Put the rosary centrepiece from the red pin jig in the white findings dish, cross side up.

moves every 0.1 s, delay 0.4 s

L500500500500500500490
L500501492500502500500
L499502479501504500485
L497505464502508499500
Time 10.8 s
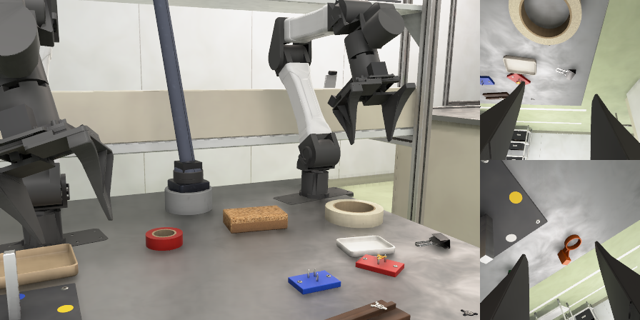C511 R456544369533590471594470514075 L564531467513586451598497521075

L494506452503512498490
L490508445503515499500
L486509441503516500489
L484512440504517501500
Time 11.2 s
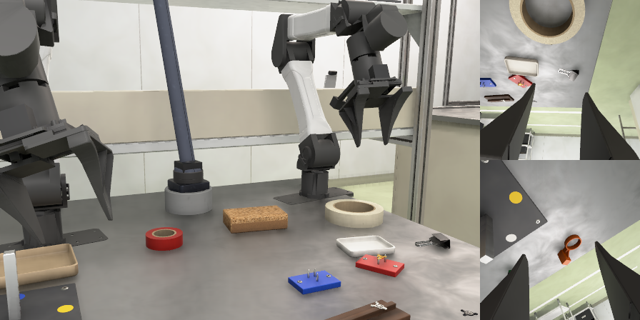C511 R456544369533590471594470514075 L563533463510588453599498517053

L484515443505517501490
L486520445505517501500
L487524446505517500500
L489528450504515501500
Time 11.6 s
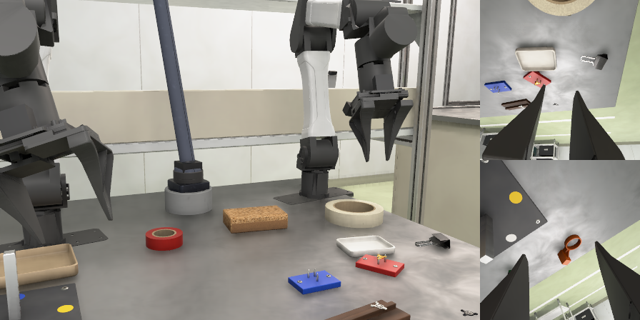C511 R456544369533590471594470514075 L559537442502590457600497497032

L490530457503512501500
L492531470503508501500
L493529483503505501500
L495525490502503501500
